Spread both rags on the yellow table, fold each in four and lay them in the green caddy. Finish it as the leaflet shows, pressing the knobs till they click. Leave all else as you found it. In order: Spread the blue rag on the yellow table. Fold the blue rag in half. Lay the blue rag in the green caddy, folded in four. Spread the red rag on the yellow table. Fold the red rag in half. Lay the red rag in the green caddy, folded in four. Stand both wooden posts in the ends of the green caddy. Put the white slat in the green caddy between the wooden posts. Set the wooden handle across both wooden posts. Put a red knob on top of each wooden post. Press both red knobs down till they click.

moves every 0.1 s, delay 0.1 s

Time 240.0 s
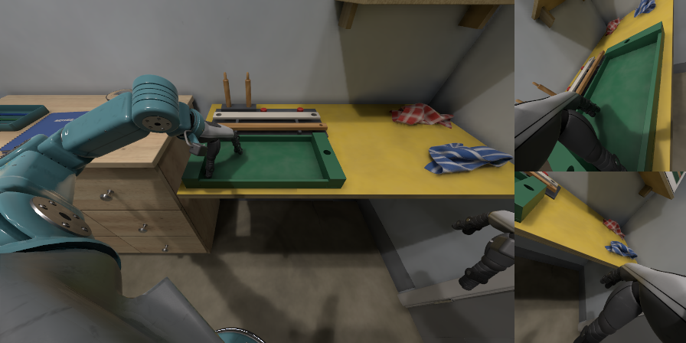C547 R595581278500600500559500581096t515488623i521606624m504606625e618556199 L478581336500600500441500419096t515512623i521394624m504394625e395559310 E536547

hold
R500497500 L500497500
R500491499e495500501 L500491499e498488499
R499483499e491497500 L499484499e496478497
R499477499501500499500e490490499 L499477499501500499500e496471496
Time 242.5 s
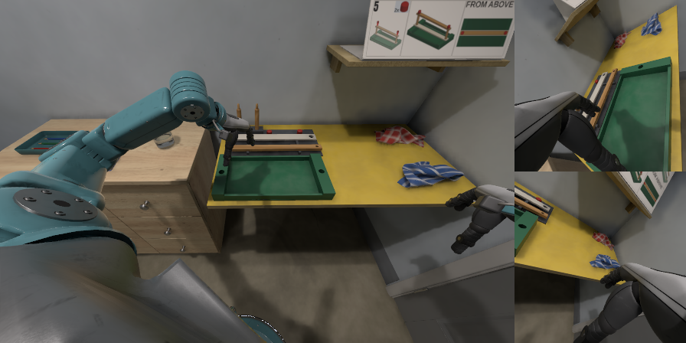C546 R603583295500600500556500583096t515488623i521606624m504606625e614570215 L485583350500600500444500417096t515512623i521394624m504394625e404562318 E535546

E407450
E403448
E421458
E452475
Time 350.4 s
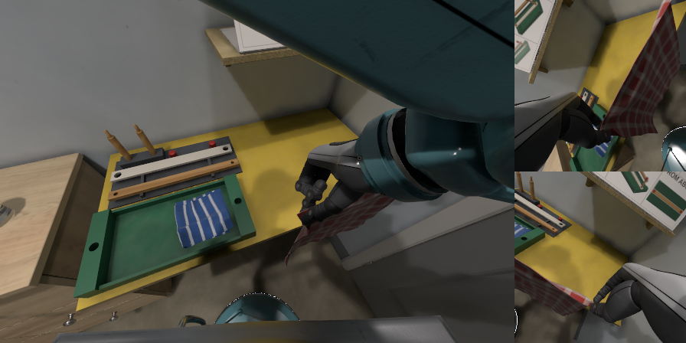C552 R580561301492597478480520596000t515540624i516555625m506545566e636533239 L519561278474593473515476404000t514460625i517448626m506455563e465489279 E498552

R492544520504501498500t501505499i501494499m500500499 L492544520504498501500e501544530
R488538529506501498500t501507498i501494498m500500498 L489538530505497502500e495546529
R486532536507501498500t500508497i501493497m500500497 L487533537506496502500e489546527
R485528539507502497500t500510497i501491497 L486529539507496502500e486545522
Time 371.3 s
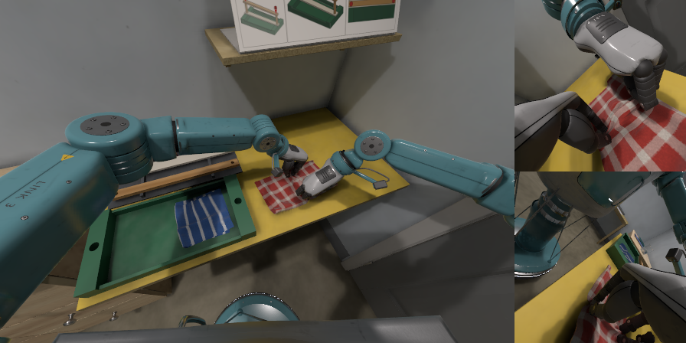C552 R538615318491598519409500458000t514537625i517553626m506543572e617560277 L529615339501600500409500459000t514464624i517448626m506456572e443549301 E498552

Rm500500497 Lm500500497
Rm500500497 Lm500500497
Rm500500497 Lm500500497
Rm500500497 Lm500500497
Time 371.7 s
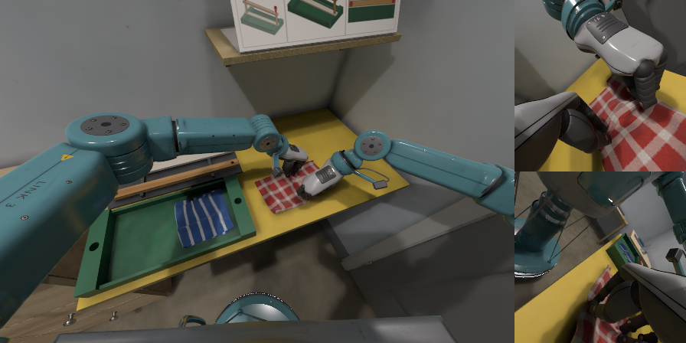C552 R538615318491598519409499458000t514537625i517553626m506543569e617561277 L529615339501600500409501459000t514465624i517449626m506456568e443549301 E498552

Rm500500497 Lm500500497
Rm500500497 Lm500500497
Rm500501498 Lm500499498
Rm500501498
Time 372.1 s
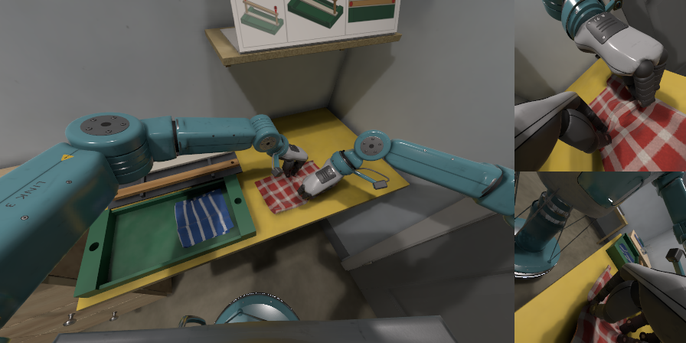C552 R538615318491598519409499458000t514537625i517553626m506543565e617561277 L529615339501600500409501459000t514465624i517449626m507456564e443549301 E498552

Rm500501499 Lm500499499
Rm500501499
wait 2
R502495499e502493501 L499495500
R502485498 L499485499
R502469498 L500468499e496478503
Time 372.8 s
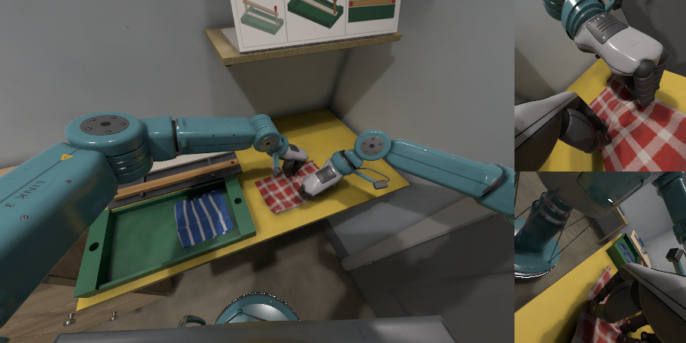C552 R538614317491598519409500458000t514537625i517553626m506545563e617559277 L529614338500600500409500459000t514464624i517449626m506455563e443549301 E498552

R501456496 L501455498e496470502
R501449496 L500450497500499501500
R498449495 L498450495
R491451493 L492451494
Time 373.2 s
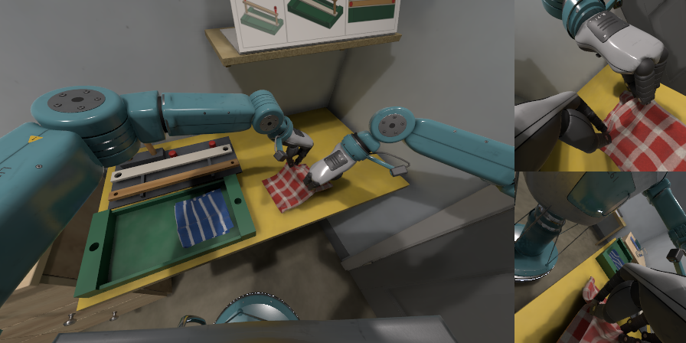C552 R539598316491598519409500459000t514537625i517553626m506545563e619553277 L529598337500600500409500458000t514464624i517449626m506455563e441538302 E498552

R484454492 L484453492
R474459489 L474459490e470475495
R466464487500501500500 L467465488500501500500e465478493
R460472485500504500500 L463472486500504500500e462484491
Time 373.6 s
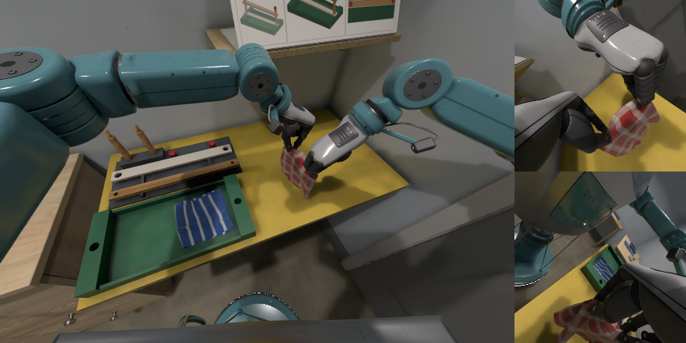C552 R532578313491598519409500458000t514537625i517553626m506545563e616546282 L523578334500600500409500458000t514464624i517449626m506455563e432527301 E498552

R456479482500506500500e476485524 L461479484499507500500
R454488481500509500500e474486523 L461488483499510500500
R453493481500512501500e468488523 L461494482499512500500
R452496480499513501500e465488523 L462497482500513501500
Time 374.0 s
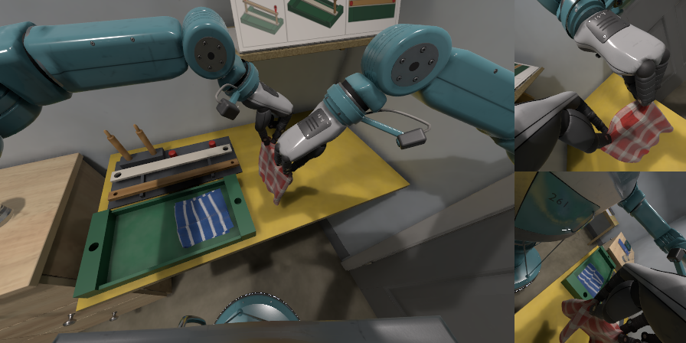C552 R514568305494598520406501466000t514537625i517552626m506545563e606540292 L507568327500600501406500466000t514464624i517449626m506455563e416523296 E498552

R452498479499513501500 L463499482500514501500
R452498479500514501500 L463499482499514500500
R455498480500513501500 L465499483499513500500
R465498485500510500500 L473499487499510500500
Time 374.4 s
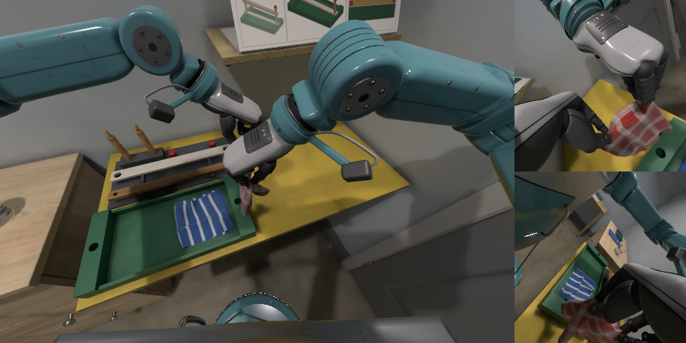C552 R497567297497598520402500483000t514537625i517552626m506545563e588534302 L493567320500600501402500482000t515464624i517449626m506455563e401526290 E498552

R477499490500507500500 L482500492499507500500
R489499496500504501500 L491501496499504501500
R497500499
hold
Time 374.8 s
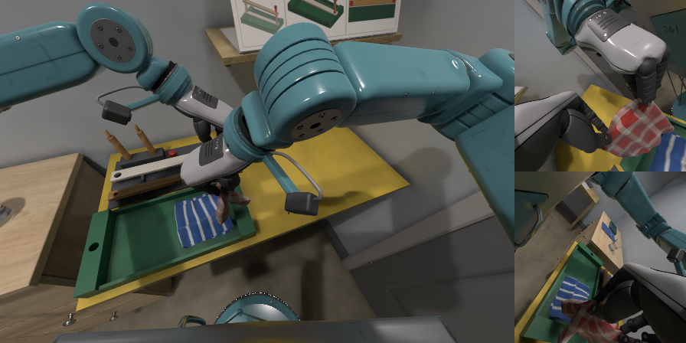C552 R483566292500598521400500496000t514537625i517552626m506545563e576530305 L482566315500600500400500496000t515464624i517449626m506455563e395529286 E498552

hold
hold
hold
hold
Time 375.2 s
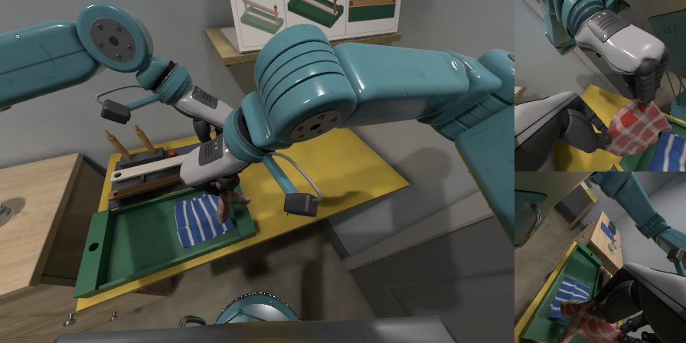C552 R483566292499598521400500497000t514537625i517552626m506545563e576531305 L482566315499600500400499496000t515464624i517449626m506455563e395529286 E498552

hold
hold
hold
hold
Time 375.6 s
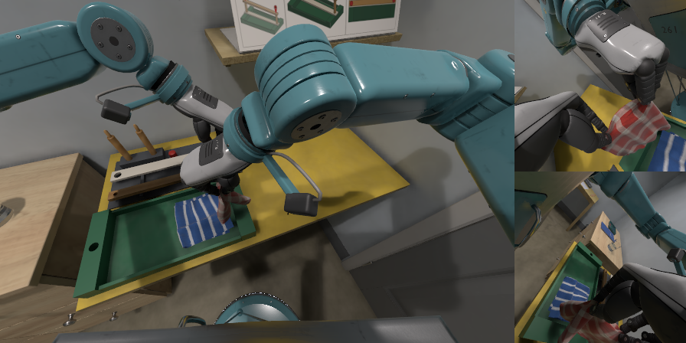C552 R483566292499598521400500497000t514537625i517552626m506545563e576531305 L482566315499600500400499496000t515464624i517449626m506455563e395529286 E498552

hold
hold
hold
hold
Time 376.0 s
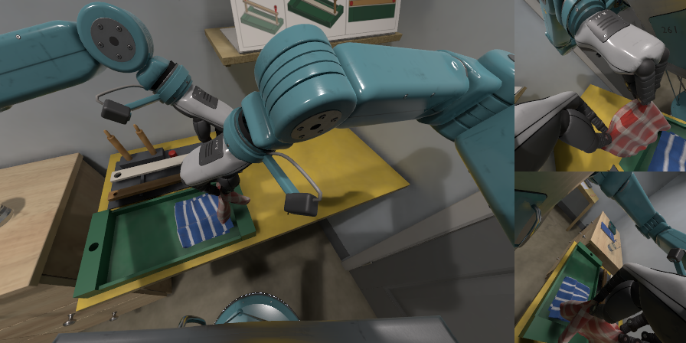C552 R483566292499598521400500497000t514537625i517552626m506545563e576531305 L482566315499600500400499496000t515464624i517449626m506455563e395529286 E498552

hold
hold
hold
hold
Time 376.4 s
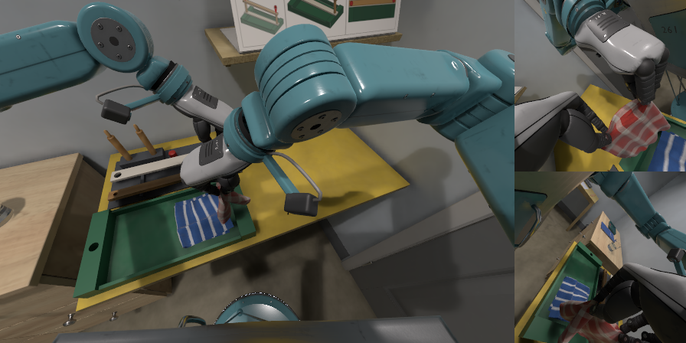C552 R483566292499598521400500497000t514537625i517552626m506545563e576531305 L482566315499600500400499496000t515464624i517449626m506455563e395529286 E498552

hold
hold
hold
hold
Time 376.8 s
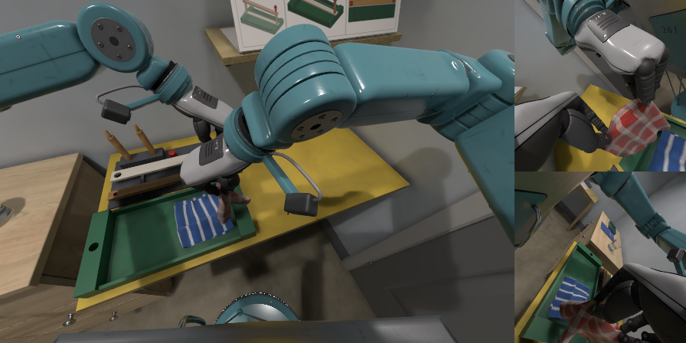C552 R483566292499598521400500497000t514537625i517552626m506545563e576531305 L482566315499600500400499496000t515464624i517449626m506455563e395529286 E498552

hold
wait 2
B500502503
B500507514
B499515530
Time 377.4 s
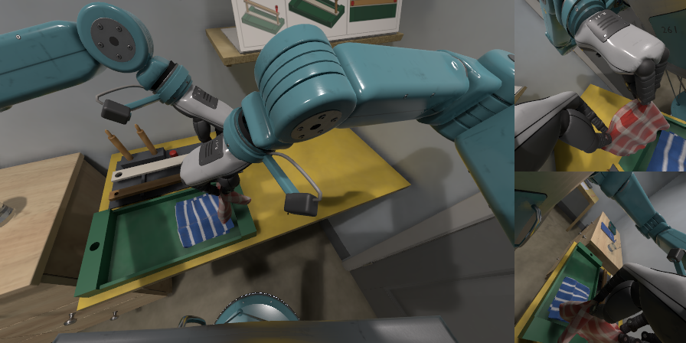C552 R483566292499598521400500497000t514537625i517552626m506545563e576531305 L482566315499600500400499496000t515464624i517449626m506455563e395529286 E498552

B499523546
B499529557
B499532562
L500500500 B498531561
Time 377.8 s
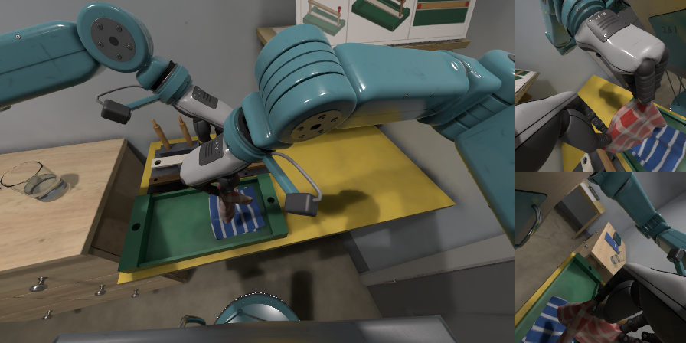C552 R483566292499598521400500496000t514537625i517552626m506545563e580531303 L482566315499600500400499496000t515464624i517449626m506455563e399529288 E498552

B498527554
B499521542
B500513527
hold
